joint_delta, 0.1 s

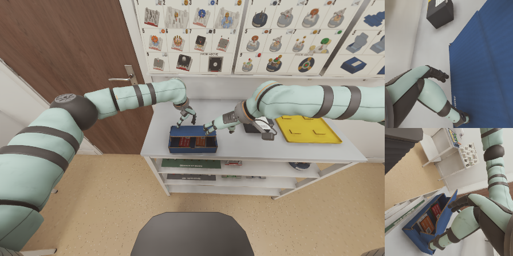R joints 86 71 -77 127 102 -49 -9, 410 -97 182, 31 -1 -95, -3 100 -2, 75, tips 13 -5 104, 18 83 106, 3 83 105. L joints 85 33 -78 76 105 -77 30, 532 30 85, -20 28 -94, -57 74 34, 81, tips 14 7 103, 18 -89 104, 4 -90 105. Torso joints 282. Base. Head 0 45. Camera 119 -1 546, 65 0 -76, 0 -100 0

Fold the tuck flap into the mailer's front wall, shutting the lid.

R529400491431543472530499t500500500i500500500m500500500 L499502500504497503502500t501499500i500501500m500500500 B500500500
